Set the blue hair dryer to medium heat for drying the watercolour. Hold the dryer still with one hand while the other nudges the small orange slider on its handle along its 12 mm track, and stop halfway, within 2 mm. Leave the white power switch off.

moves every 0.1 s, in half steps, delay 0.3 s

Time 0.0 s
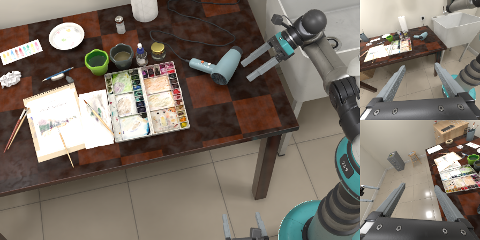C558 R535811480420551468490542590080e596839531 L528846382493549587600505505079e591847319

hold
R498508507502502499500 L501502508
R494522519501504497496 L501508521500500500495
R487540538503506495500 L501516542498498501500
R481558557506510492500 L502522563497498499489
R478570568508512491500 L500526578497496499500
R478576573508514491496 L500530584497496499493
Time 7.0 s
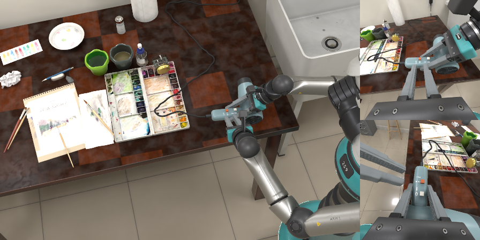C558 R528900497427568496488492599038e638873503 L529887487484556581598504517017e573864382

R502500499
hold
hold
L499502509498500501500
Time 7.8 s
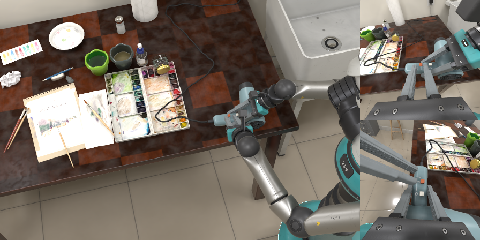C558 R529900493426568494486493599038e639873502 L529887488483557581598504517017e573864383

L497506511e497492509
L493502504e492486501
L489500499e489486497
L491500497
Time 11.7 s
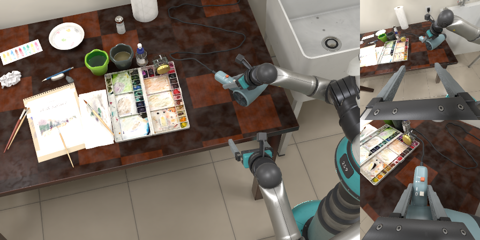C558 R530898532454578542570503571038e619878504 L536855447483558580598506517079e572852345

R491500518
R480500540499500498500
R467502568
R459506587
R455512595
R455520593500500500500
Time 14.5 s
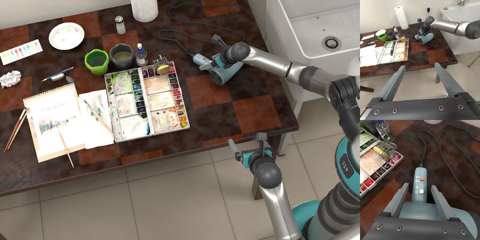C558 R512914569453578542570504571062e600870513 L536855447483558580598506517079e572852345

R473408490514510510500e491468524
R465408488518512511505e489444537
R456414487521514512500e480430540
R449418485520514515504e466420538
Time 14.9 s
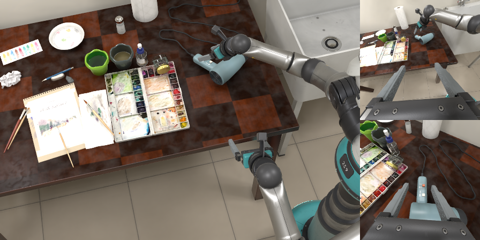C558 R510896567453575546572503569064e601865518 L536855447483558580598506517079e572852345

R444426485518512515500e456414531
R443432487517512513503
R450446489514510510500e447458499
R459460490511506507500e456474493
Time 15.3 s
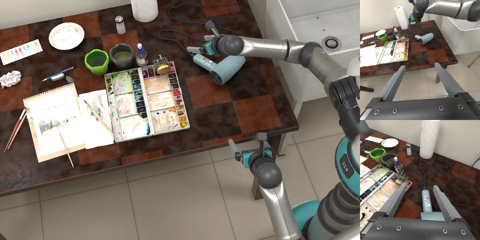C558 R500876565451562562578500562073e596850526 L536855447483558580598506517079e572852345

R463466489508504506500e461476492
R463468489508504506504e461470492
R461468490508504506500e461468490
R461472490506502504500e460470488
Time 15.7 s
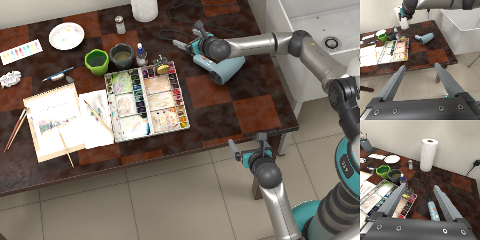C558 R489864562452550572583500556076e585839527 L536855447483558580598506517079e572852345

R460470488506502504500e461472485
R460470488506502504500e460476481
R460472488506502504500e457478478
R461474490505502503500e465480478
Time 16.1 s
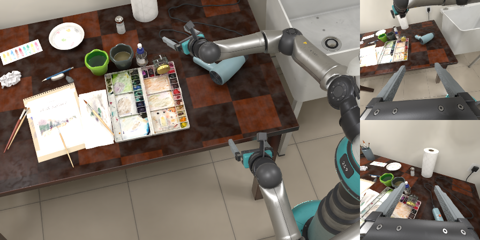C558 R481857561453544576585500553080e576833525 L536855447483558580598506517079e572852345

R473482494e475490483
R489490497e489494493
R497498499
hold
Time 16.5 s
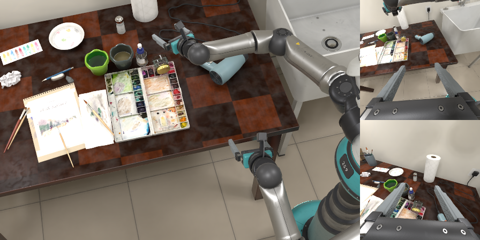C558 R473851559453540579586500551080e567828520 L536855447483558580598506517079e572852345

hold
hold
L500502500
R500506500e500508500 L500508500e501510504
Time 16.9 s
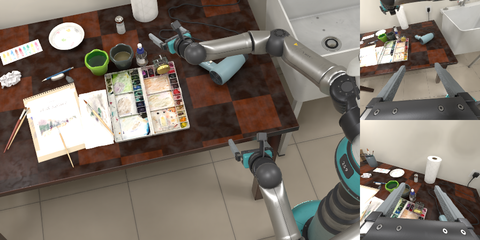C558 R471850558453540579586500551080e566827519 L536855447483558580598506517079e572852345

R500518500e500518500 L500518500e501520504
R500530500e500528500 L500528500e499530503
R500538500e500538500 L500538500e498538501
R500546500e500544500 L500546500e500544500
R500554500e500548500 L500554500e504548499
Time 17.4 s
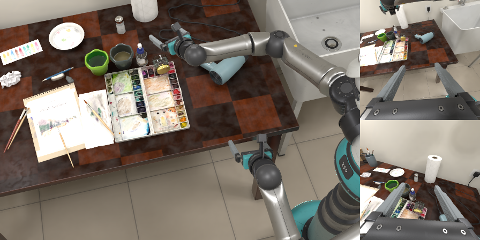C558 R471853558453540579586500551080e566829519 L536858447483558580598506517079e572854345

R500552500e500546500 L500552500e504546501
R500542500e500540500 L500542500e501540502
R500538500e500538500 L500538500e498538501
R500540500e500540500 L500540500e498540501
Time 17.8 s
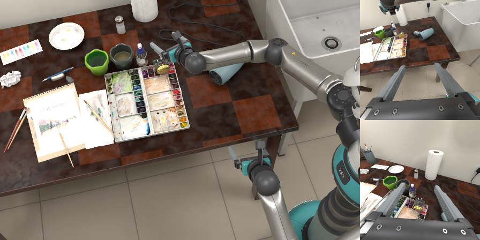C558 R471863558453539579586500551080e566839519 L536869447483558580598506517079e572864345

R500542500e500542500 L500542500e498542501
R500542500e500544500 L500542500e498542501
R500544500e500546500 L500544500e501544502
R500542500e500542500 L500542500e501542502
